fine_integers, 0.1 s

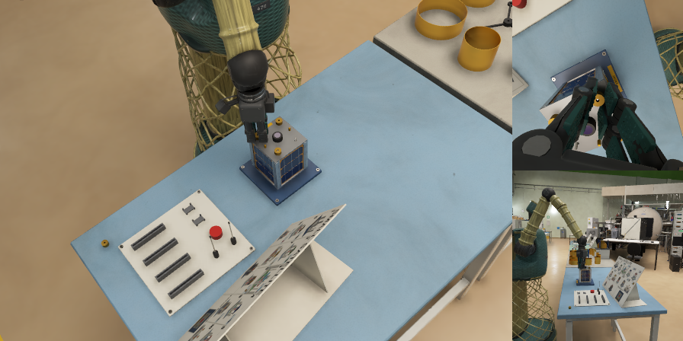R 590 -234 1044, -1 1 -100, -84 54 1, 13. Base. Camera 1339 -561 2056, -53 22 -82, 49 87 -8
58991,-23360,104392,-15002,27598,232,1299,0,0,0

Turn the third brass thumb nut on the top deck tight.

58998,-23407,104383,-14216,28010,162,15,-11,10,2
